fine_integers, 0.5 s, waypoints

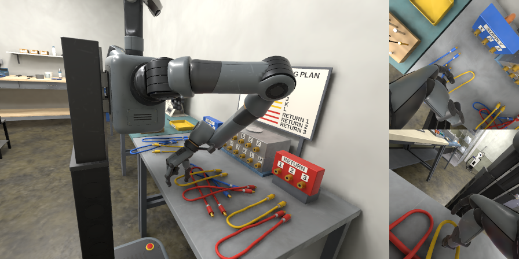R 181 -137 854, 0 -1 -100, -100 4 0, 40, tips 17 6 125, 27 80 124, 6 44 71, -13 40 64. L 374 274 1057, -8 -87 -49, -6 -49 87, 30, tips 17 -15 108, 27 -78 109, 6 -44 75, -13 -40 67. Base. Camera -91 -737 1279, 46 83 -30, 88 -46 8
18077,-13700,85401,21725,-22617,35,3977,1688,588,12483,2660,8028,12441,560,4402,7123,-1317,4029,6367,37354,27443,105671,20843,-1099,-530,2978,1728,-1477,10785,2684,-7816,10925,560,-4393,7481,-1311,-4024,6660,0,0,0

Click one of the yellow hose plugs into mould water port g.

18021,-13662,90313,21720,-22600,42,3672,1683,401,12274,2703,8861,12363,560,4379,7485,-1314,4036,6638,37273,27449,105680,20845,-1103,-524,2987,1734,-1448,10773,2644,-7824,10920,560,-4394,7492,-1326,-4065,6615,0,0,-6
